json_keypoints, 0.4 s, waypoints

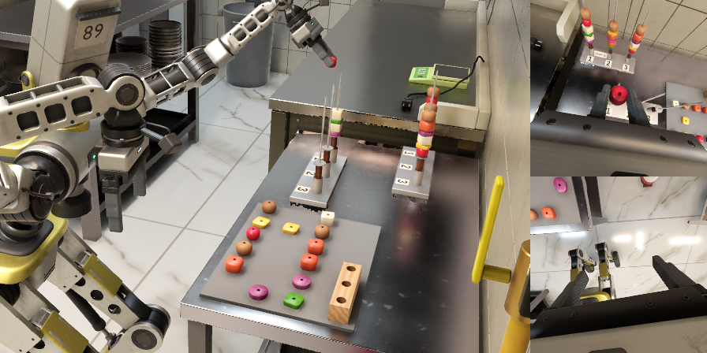R 278 -291 277, 0 0 -100, 0 -100 0, 110. L 578 511 319, 70 -11 -71, -16 -99 0, 29. Base. Camera 603 -1158 812, -10 88 -46, 99 14 5
{"right": {"points": [278.2, -291.4, 396.8, 278.3, -226.5, 276.8, 278.3, -356.5, 276.8]}, "left": {"points": [494.1, 524.8, 403.4, 574.1, 487.0, 318.7, 581.9, 535.6, 318.6]}, "base": [0.0, 0.0, 0.000]}

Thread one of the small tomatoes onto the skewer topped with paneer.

{"right": {"points": [279.2, -291.6, 396.4, 279.2, -226.6, 276.4, 279.2, -356.6, 276.4]}, "left": {"points": [527.1, 517.2, 394.3, 607.5, 481.7, 309.4, 614.6, 527.4, 309.6]}}
